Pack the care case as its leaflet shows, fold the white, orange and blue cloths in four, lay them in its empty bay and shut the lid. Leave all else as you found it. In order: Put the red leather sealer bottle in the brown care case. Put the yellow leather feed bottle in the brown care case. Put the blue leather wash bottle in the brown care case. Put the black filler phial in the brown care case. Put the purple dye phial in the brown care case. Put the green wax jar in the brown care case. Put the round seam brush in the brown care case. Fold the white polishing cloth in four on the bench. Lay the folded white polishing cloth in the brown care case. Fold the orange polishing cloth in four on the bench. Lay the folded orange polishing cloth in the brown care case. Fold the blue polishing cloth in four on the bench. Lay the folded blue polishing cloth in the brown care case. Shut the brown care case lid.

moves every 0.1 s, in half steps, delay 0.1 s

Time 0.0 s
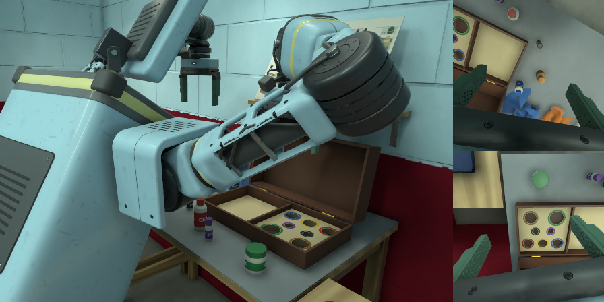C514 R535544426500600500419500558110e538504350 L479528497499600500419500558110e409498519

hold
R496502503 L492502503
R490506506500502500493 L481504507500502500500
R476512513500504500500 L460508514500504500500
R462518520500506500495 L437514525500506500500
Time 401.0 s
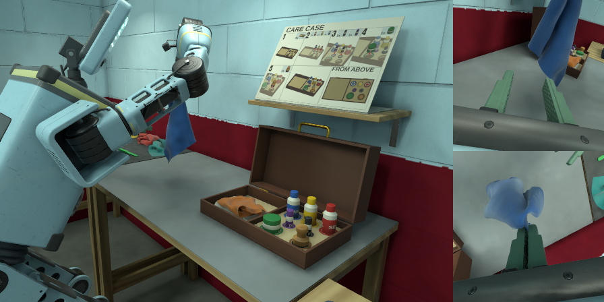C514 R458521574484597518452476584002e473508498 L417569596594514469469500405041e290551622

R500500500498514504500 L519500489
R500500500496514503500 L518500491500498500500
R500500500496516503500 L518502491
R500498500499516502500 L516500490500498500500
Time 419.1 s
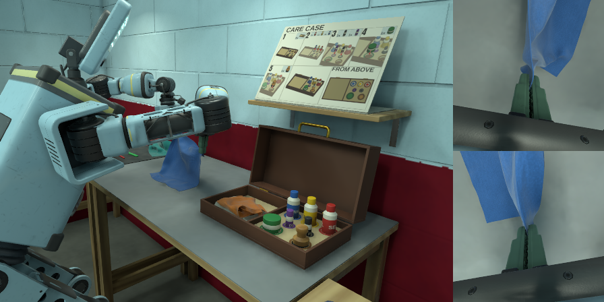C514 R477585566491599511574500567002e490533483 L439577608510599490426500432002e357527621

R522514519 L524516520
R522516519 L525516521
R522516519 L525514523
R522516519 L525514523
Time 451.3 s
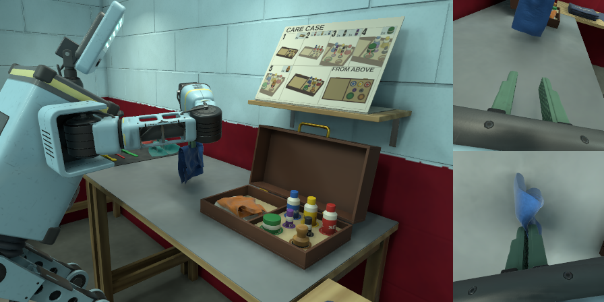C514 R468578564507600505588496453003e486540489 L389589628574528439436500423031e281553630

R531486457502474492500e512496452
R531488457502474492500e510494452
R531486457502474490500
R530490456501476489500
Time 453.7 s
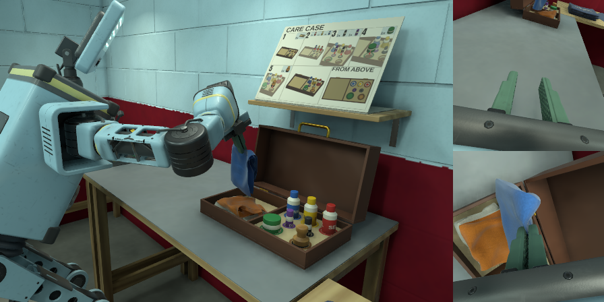C514 R518569513537587533571451551003e479545423 L389589628574528439436500423031e281553630

R551522476503486484500
R539520483503492488500
R525514490502494492500
R511508496
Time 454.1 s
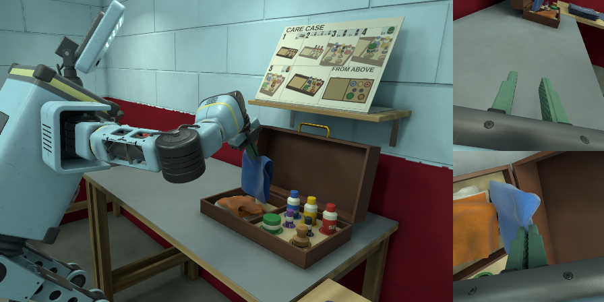C514 R526574509541583537562444556003e476546418 L389589628574528439436500423031e281553630

hold
hold
hold
hold
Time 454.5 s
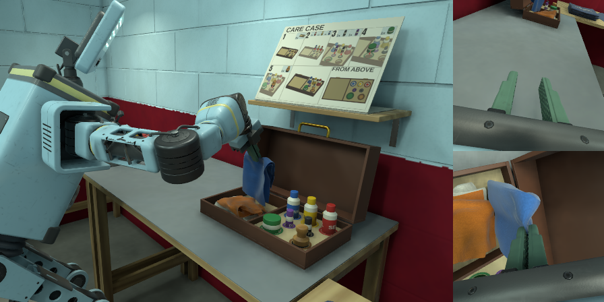C514 R527574509542583537561444556003e475546418 L389589628574528439436500423031e281553630

hold
hold
hold
hold
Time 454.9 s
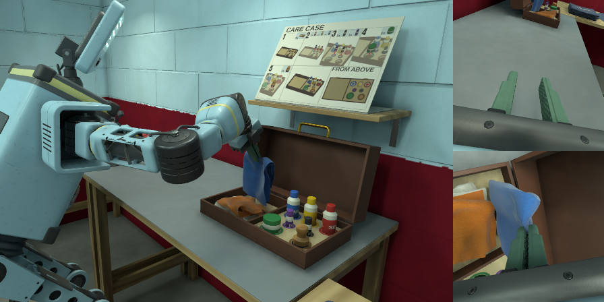C514 R527574509542583538561444556003e475546418 L389589628574528439436500423031e281553630

hold
R500504500
R499510497501500498500
R497520492504500497500
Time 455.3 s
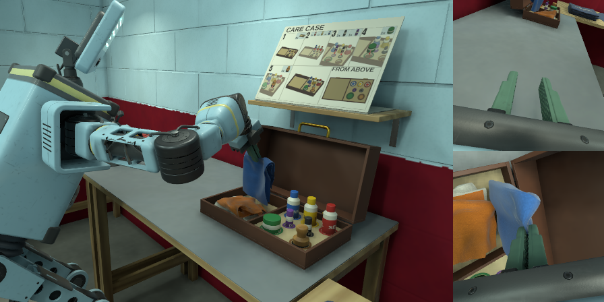C514 R527575509542583538561444556003e475547418 L389589628574528439436500423031e281553630

R494526488504500495500
R489526486505500494500
R485524484505500494500
R484522482505500494500
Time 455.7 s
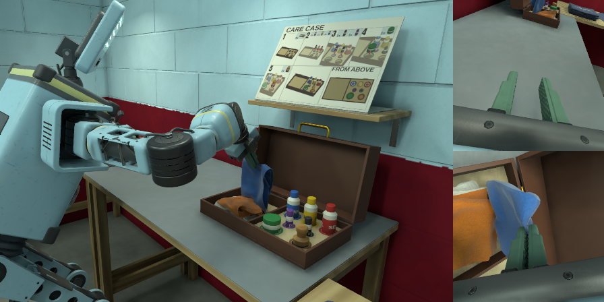C514 R524580506545579541559439553003e471547412 L389589628574528439436500423031e281553630

R483522481505498494500
R482524482504498495500
R482526482504500495500
R483526485
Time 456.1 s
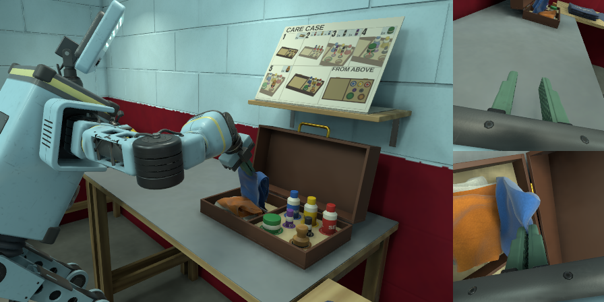C514 R521586502548576544556435551003e465546406 L389589628574528439436500423031e281553630

R483526485502500496500
R483528485
R485530486503500499500
R486530487503500499500
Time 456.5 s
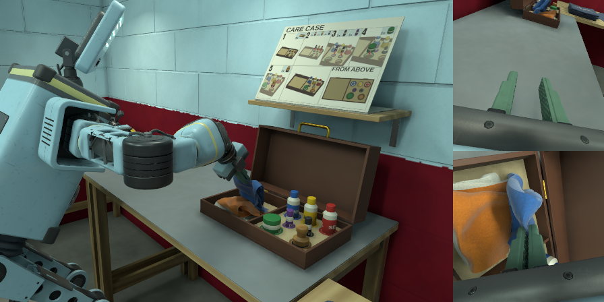C514 R517591498549575545555434550003e461545402 L389589628574528439436500423031e281553630

R486532487
R486530487
R487528490
R491522491e494506495
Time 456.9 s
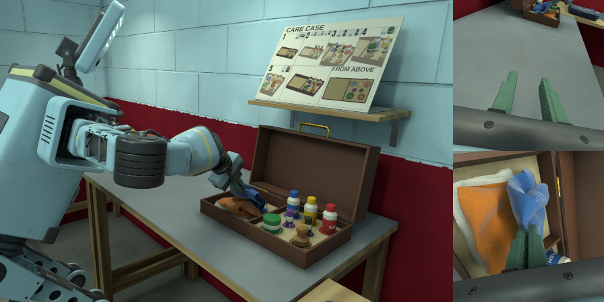C514 R514598496549574545555433550003e459544400 L389589628574528439436500423031e281553630

R495514496
R499504497
R498502499
hold
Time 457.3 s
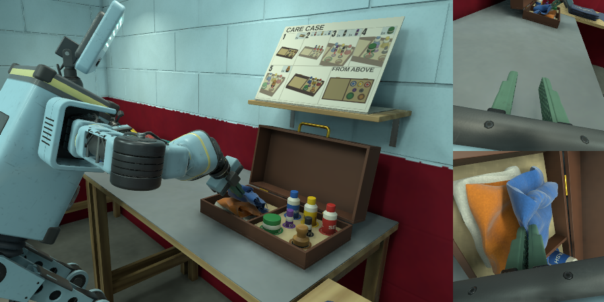C514 R513600495549574545555433550003e458545399 L389589628574528439436500423031e281553630

hold
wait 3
R495510496497500501500
R491520491
R489526490498500504500
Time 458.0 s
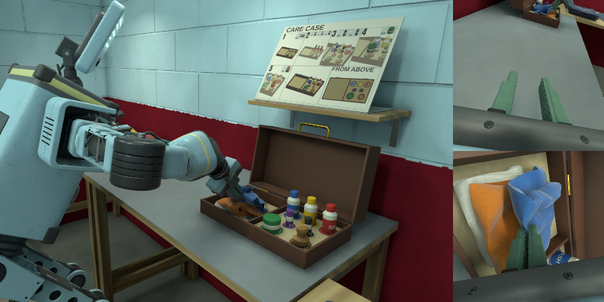C514 R512602494549575544555434551003e458545399 L389589628574528439436500423031e281553630

R491524491498500504500
R494516493
hold
hold
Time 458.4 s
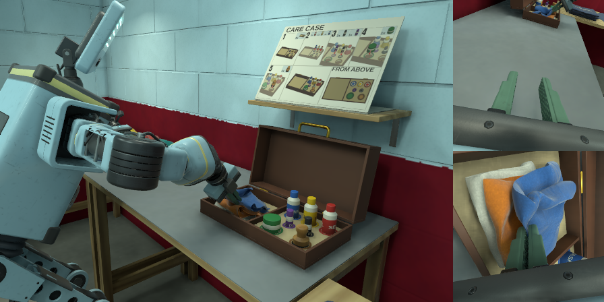C514 R511605493548576544557435551003e457545399 L389589628574528439436500423031e281553630

hold
R500500500500500500517
hold
hold
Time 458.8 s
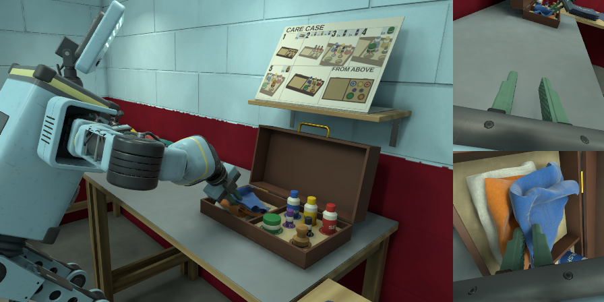C514 R511605493548576544557435551020e457545399 L389589628574528439436500423031e281553630

hold
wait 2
R498496499
R494490495
R487480490
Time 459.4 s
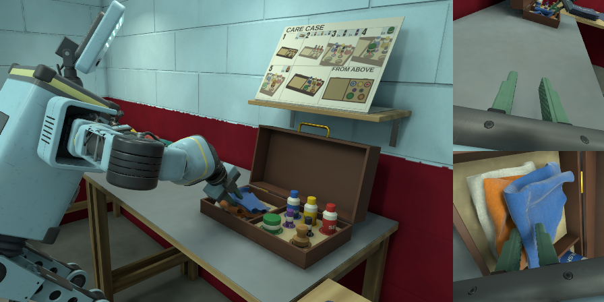C514 R510604492548576544557435551020e457544398 L389589628574528439436500423031e281553630

R481472484
R481468484497500501500
R484466483
R488470488495500506500
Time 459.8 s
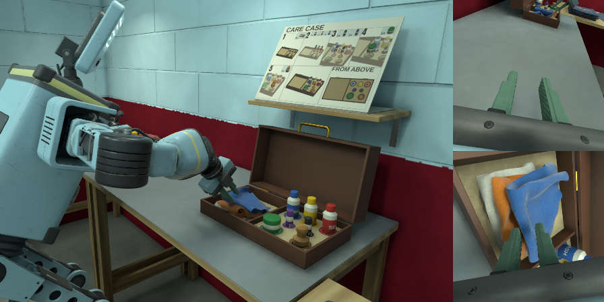C514 R507598489548577543557436552020e452542395 L389589628574528439436500423031e281553630

R491476491491500509500
R494478495490500511500
R493478497490500511500
R495484497493500510500
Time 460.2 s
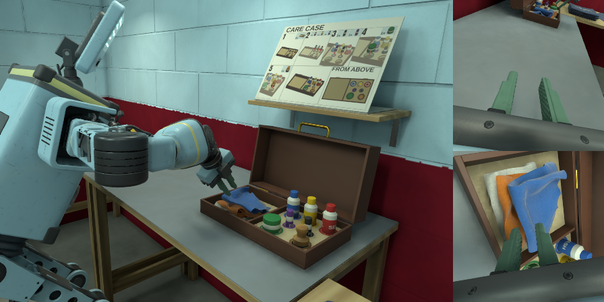C514 R505593487542583537561444556020e453542395 L389589628574528439436500423031e281553630

R498490499
R500496500499500502500
hold
hold
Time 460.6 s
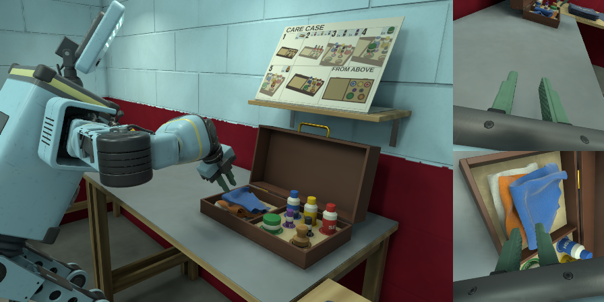C514 R505591487539585536563447557020e453542396 L389589628574528439436500423031e281553630

R503494499501500498500
R507486499505500494503
R512472497510500487500e481504489
R517462497514500485500
R520456496516500481500
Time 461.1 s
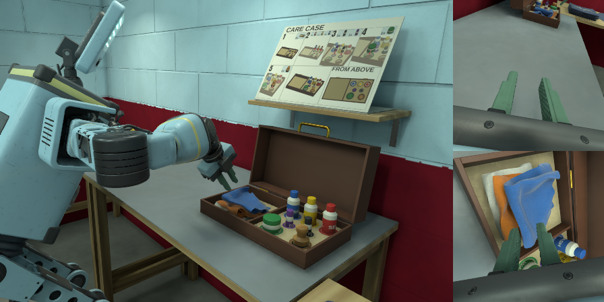C514 R507587487545580540559440554023e450542394 L389589628574528439436500423031e281553630

R520454494517500479500
R520454496518500480500
R521454497518500480503
R521456497518500480500
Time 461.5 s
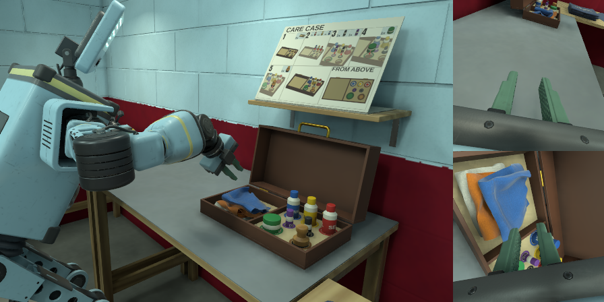C514 R511577486555567550550426545023e444542390 L389589628574528439436500423031e281553630

R520460496518500480500
R520462496518500480500
R519464498518500480500
R521464497518500480500
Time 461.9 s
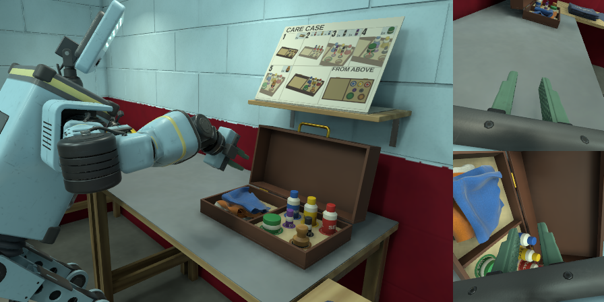C514 R515569485564551558538414534026e439542388 L389589628574528439436500423031e281553630

R520466496518500482503e487522494
R520464496516500481500e491526496
R520464496517500479500e491524496
R520466496518500480500e491522496
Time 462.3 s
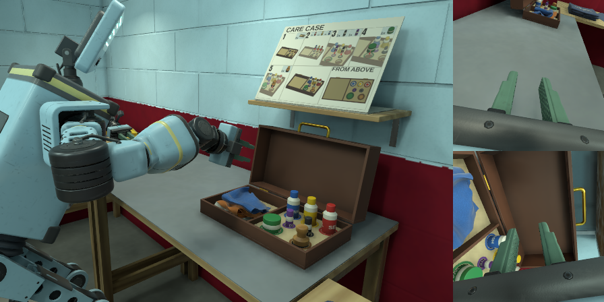C514 R520561485570533563524406523029e436547387 L389589628574528439436500423031e281553630

R518464495518500480500e497530501
R518466495518500482500e500536500
R518468495516500481500e498538504
R512478497511500485500e501530503
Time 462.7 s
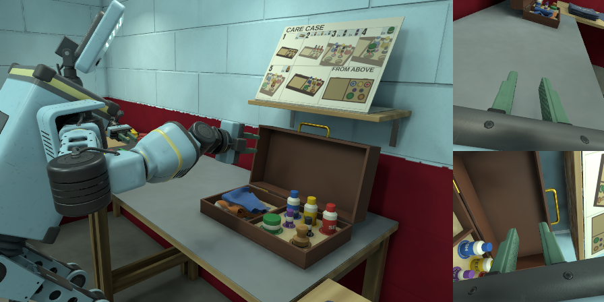C514 R524554484573514567511401510029e436554387 L389589628574528439436500423031e281553630

R507484499508500493500
R503492499504500497500
hold
hold
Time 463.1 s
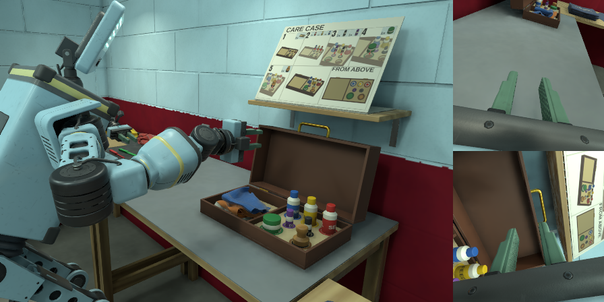C514 R525551484573507567505400505029e436556387 L389589628574528439436500423031e281553630

hold
R507500503
R518500509
R534502516498502504500
R548502525496502505503
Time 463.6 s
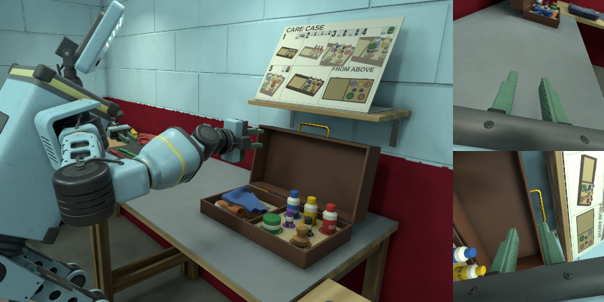C514 R528551485574507567505400505029e440555389 L389589628574528439436500423031e281553630

R554500530
R557500529496500503500
R557500529497500505500
R557500529496500505500
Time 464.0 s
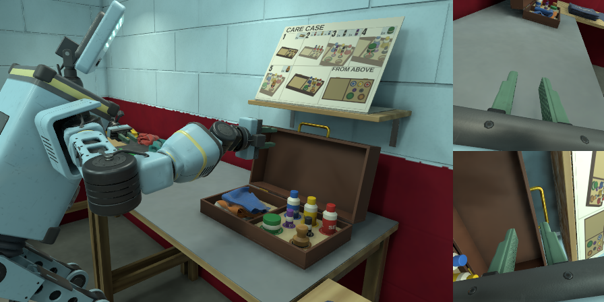C514 R539551491574511567508401508032e453551395 L389589628574528439436500423031e281553630

R555500528496502503500
R555500528496502505500
R555500528
R552500527498500504500
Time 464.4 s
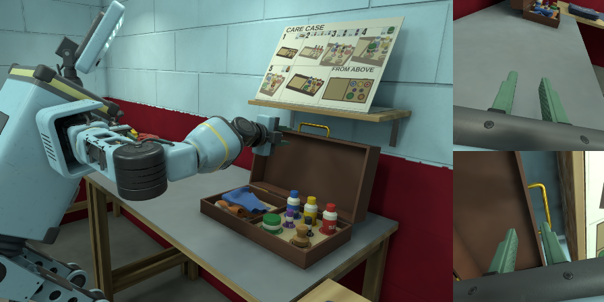C514 R551551498574516566512401511032e463548403 L389589628574528439436500423031e281553630

R539500521498500504500
R523498513
R509500504
hold
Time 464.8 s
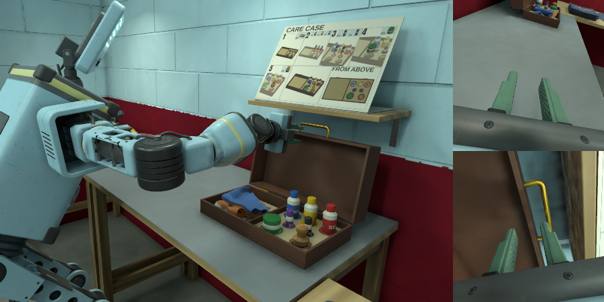C514 R559551502573518566514402512032e467547408 L389589628574528439436500423031e281553630

R501500498
hold
hold
R503500504
R508502506
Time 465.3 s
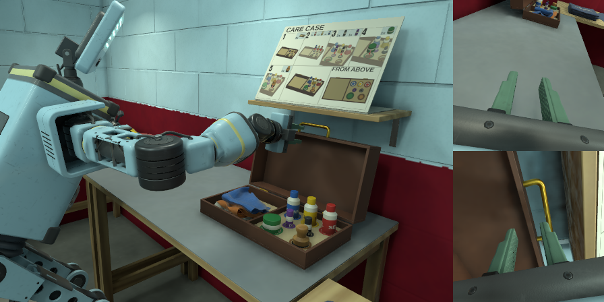C514 R559551502573518566513402512032e468547408 L389589628574528439436500423031e281553630

R515504511
R519506516
R521506521
R523504522
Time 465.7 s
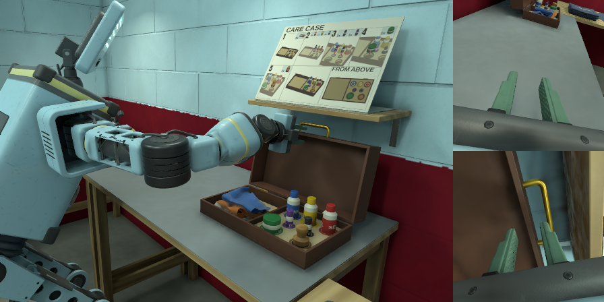C514 R563552506573518566513402512032e471547412 L389589628574528439436500423031e281553630

R524504520
R521506517
R515504514
R509502509
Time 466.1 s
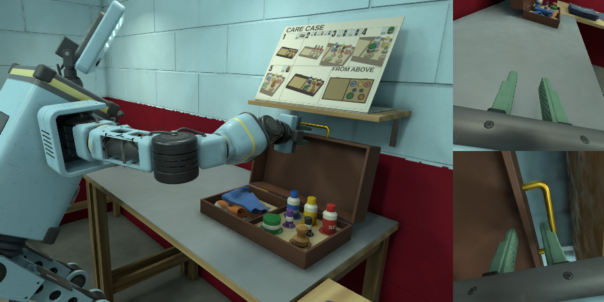C514 R567553509573518566514402512032e474546416 L389589628574528439436500423031e281553630

hold
hold
hold
R501500498500500500468
hold
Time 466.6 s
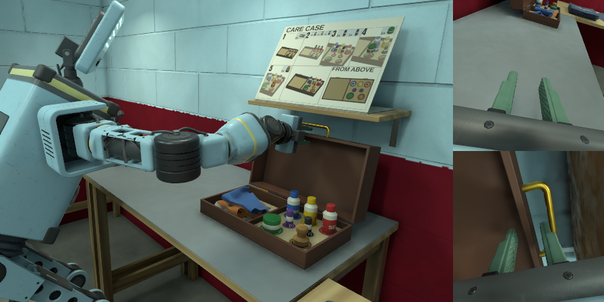C514 R567553510573518566513402512028e475546417 L389589628574528439436500423031e281553630

hold
hold
R500502500
hold
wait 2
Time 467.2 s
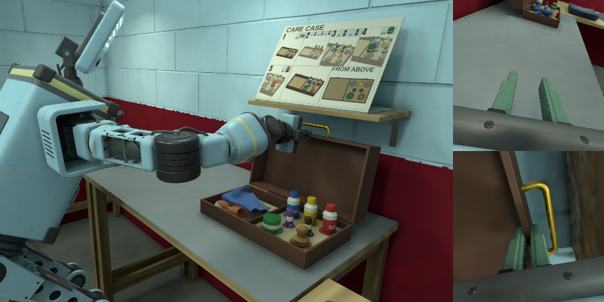C514 R568553510573518566513402512008e475546417 L389589628574528439436500423031e281553630

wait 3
Re502508501 Le501500498
hold
Re499510502
R500500500
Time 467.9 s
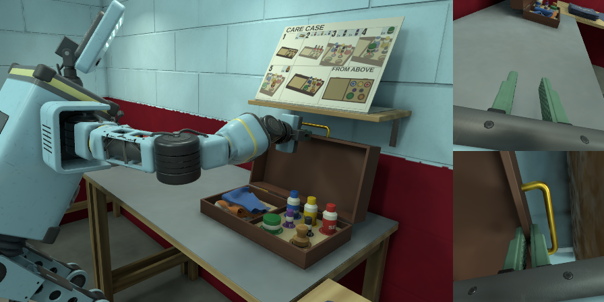C514 R568553510573518566513402512008e475548417 L389589628574528439436500423031e281553630

Re501514503 Le501502498
hold
Re499514502
R499500502
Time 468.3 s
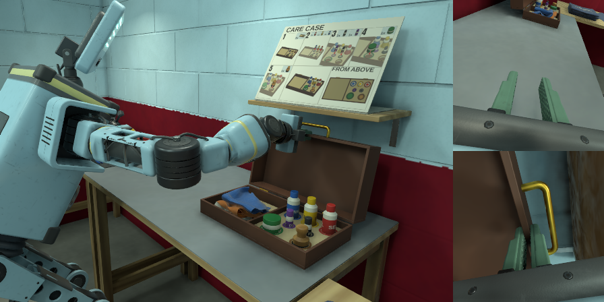C514 R568553510573518566513402512008e475550417 L389589628574528439436500423031e281554630

Re500514504
R499500502500500500500
Re502518505
hold
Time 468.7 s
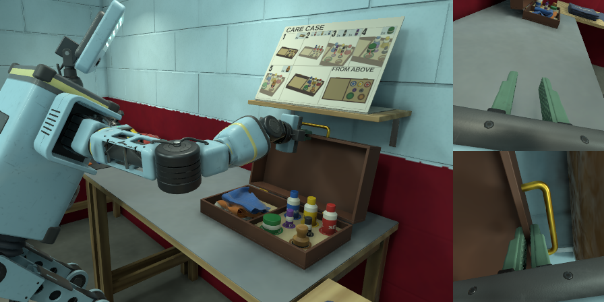C514 R568553510573518565513402512008e475553418 L389589628574528439436500423031e281554630

Re500524504
hold
Re503522508
Re502530510
